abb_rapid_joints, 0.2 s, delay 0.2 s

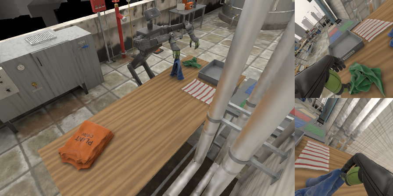R joints 111 28 -95 111 58 -103 103, 520 -120 282, 25 -12 -96, 85 -44 28, 0, tips 14 41 123, 16 57 126, 4 56 125, -13 50 122, -28 52 109. L joints 92 71 -76 123 71 -79 50, 453 278 222, 0 0 -100, -100 5 0, 50, tips 15 -14 124, 21 -79 125, 4 -79 125, -12 -79 122, -27 -81 110. Torso joints 381. Base. Camera 1361 -1354 1113, -53 50 -68, 71 70 -4
T_ROB_R: MoveAbsJ [111.5,28.4,-95.3,110.8,57.8,-103.0,103.3], vmax, fine, tool0;
T_ROB_R: g_MoveTo 0.3;
T_ROB_R: Set_thumb [14.1,41.4,122.9];
T_ROB_R: Set_index [16.1,57.1,125.7];
T_ROB_R: Set_middle [4.2,56.3,124.8];
T_ROB_R: Set_ring [-12.6,50.1,121.6];
T_ROB_R: Set_little [-28.0,51.6,109.3];
T_ROB_L: MoveAbsJ [92.1,71.1,-75.7,123.2,71.3,-78.9,50.0], vmax, fine, tool0;
T_ROB_L: g_MoveTo 49.7;
T_ROB_L: Set_thumb [14.7,-14.3,124.3];
T_ROB_L: Set_index [20.7,-78.8,125.1];
T_ROB_L: Set_middle [4.1,-79.1,125.1];
T_ROB_L: Set_ring [-12.3,-79.4,121.9];
T_ROB_L: Set_little [-27.1,-81.2,109.7];
Set_torso [381.2];
Set_base [0.0,0.0,0.0];

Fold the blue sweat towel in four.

T_ROB_R: MoveAbsJ [119.1,29.6,-92.5,113.1,58.3,-100.4,94.6], vmax, fine, tool0;
T_ROB_R: g_MoveTo 0.0;
T_ROB_R: Set_thumb [18.7,67.3,110.3];
T_ROB_R: Set_index [19.4,38.1,118.0];
T_ROB_R: Set_middle [4.3,48.8,121.6];
T_ROB_R: Set_ring [-12.6,50.3,121.6];
T_ROB_R: Set_little [-27.9,52.0,109.3];
T_ROB_L: MoveAbsJ [92.0,71.1,-75.8,123.2,71.2,-78.8,50.1], vmax, fine, tool0;
T_ROB_L: g_MoveTo 50.0;
T_ROB_L: Set_thumb [14.9,-14.8,124.3];
T_ROB_L: Set_index [20.7,-78.9,125.1];
T_ROB_L: Set_middle [4.1,-79.2,125.0];
T_ROB_L: Set_ring [-12.3,-79.5,121.9];
T_ROB_L: Set_little [-27.1,-81.4,109.7];
Set_base [0.0,0.1,0.0];
